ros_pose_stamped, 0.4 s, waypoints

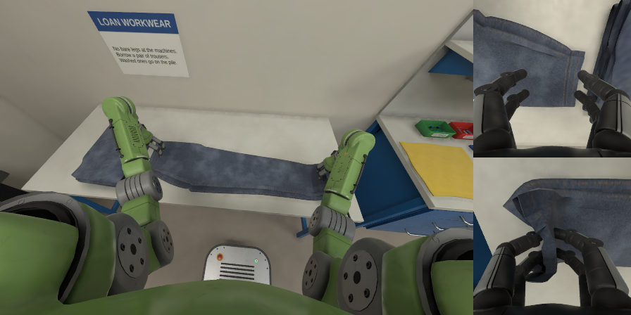R 495 -381 85, 0 0 -100, 0 100 0, 2, tips 18 -12 144, 18 6 142, -18 9 144, -18 -10 144. L 520 452 151, 0 0 -100, 0 100 0, 76, tips 19 46 147, 18 -46 146, -18 -46 146, -18 46 146. Base. Camera 106 6 759, 56 5 -82, 9 -100 0
right_pose: {position: {x: 0.4946, y: -0.3808, z: 0.0854}, orientation: {x: -0.001, y: -1.000, z: 0.000, w: 0.002}}
right_gripper: {position: 0.0019}
right_thumb: {thumb_x: 0.0184, thumb_y: -0.0118, thumb_z: 0.1443}
right_index: {index_x: 0.0184, index_y: 0.0061, index_z: 0.1424}
right_middle: {middle_x: -0.0184, middle_y: 0.0085, middle_z: 0.1437}
right_ring: {ring_x: -0.0184, ring_y: -0.0099, ring_z: 0.1436}
left_pose: {position: {x: 0.5199, y: 0.4521, z: 0.1505}, orientation: {x: 0.001, y: 1.000, z: 0.001, w: 0.000}}
left_gripper: {position: 0.0758}
left_thumb: {thumb_x: 0.0188, thumb_y: 0.0459, thumb_z: 0.1465}
left_index: {index_x: 0.0184, index_y: -0.0460, index_z: 0.1464}
left_middle: {middle_x: -0.0184, middle_y: -0.0460, middle_z: 0.1461}
left_ring: {ring_x: -0.0184, ring_y: 0.0461, ring_z: 0.1464}
base: {forward: 0.0000, left: 0.0000, turn_left: 0.000}

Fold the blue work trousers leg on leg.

right_pose: {position: {x: 0.4948, y: -0.3548, z: 0.1175}, orientation: {x: -0.001, y: -1.000, z: -0.002, w: 0.004}}
right_gripper: {position: 0.0000}
right_thumb: {thumb_x: 0.0184, thumb_y: 0.0091, thumb_z: 0.1333}
right_index: {index_x: 0.0184, index_y: -0.0199, index_z: 0.1273}
right_middle: {middle_x: -0.0184, middle_y: -0.0202, middle_z: 0.1266}
right_ring: {ring_x: -0.0184, ring_y: 0.0189, ring_z: 0.1266}
left_pose: {position: {x: 0.5195, y: 0.4522, z: 0.1506}, orientation: {x: 0.001, y: 1.000, z: 0.001, w: 0.001}}
left_gripper: {position: 0.0764}
left_thumb: {thumb_x: 0.0188, thumb_y: 0.0454, thumb_z: 0.1465}
left_index: {index_x: 0.0184, index_y: -0.0455, index_z: 0.1463}
left_middle: {middle_x: -0.0184, middle_y: -0.0464, middle_z: 0.1461}
left_ring: {ring_x: -0.0184, ring_y: 0.0465, ring_z: 0.1464}
base: {forward: 0.0001, left: 0.0000, turn_left: 0.000}
